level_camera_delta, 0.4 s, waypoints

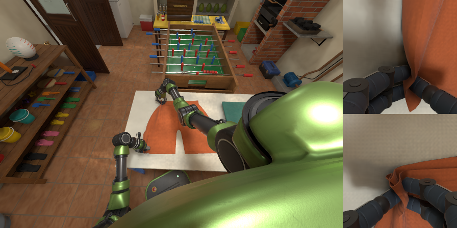R -81 818 639, 0 100 0, 100 0 -3, 0, tips 0 -6 145, 12 11 146, -12 11 146. L -194 819 214, -4 100 0, 100 4 6, 0, tips 0 17 142, 12 4 144, -12 4 143. Base. Head -26 57. Camera 839, 1 84 53, 100 -1 0

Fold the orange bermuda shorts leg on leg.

R508487499500500501500t500531479i500476488m500474487 L512473501500497495500t500478489i500518488m500517490 B500500500
